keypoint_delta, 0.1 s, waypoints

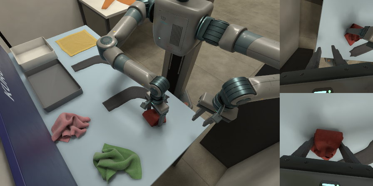R 82 753 426, 0 100 0, -54 0 84, 94. L 270 622 334, -12 98 13, -87 -17 47, 40. Base. Camera 765, 0 79 62, 100 0 0

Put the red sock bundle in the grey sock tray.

R500500500497500504502500497 L500500500 B500500500
